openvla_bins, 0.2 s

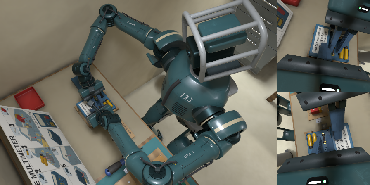R -192 67 1013, 29 82 49, -77 51 -39, 17. L -218 89 986, -52 -12 84, 76 -51 40, 0. Base. Camera 970, 10 -52 -85

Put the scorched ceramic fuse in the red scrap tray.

129 131 130 128 128 128 39 127 130 131 126 128 128 1 128 128 128
